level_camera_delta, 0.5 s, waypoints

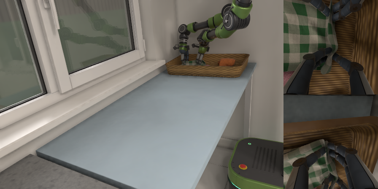R 289 414 1713, 12 97 20, 51 -24 82, 2, tips 0 -19 144, 12 0 145, -12 0 146. L 381 414 1655, -20 93 32, 52 -17 83, 0, tips 0 8 143, 12 -5 148, -12 -12 144. Base. Camera 1231, -4 35 94, 99 12 0

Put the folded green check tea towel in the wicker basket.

R499499500500501500540t500490502i500530502m500528501 L501500500500500500544t500523503i500475499m500484503 B500501500
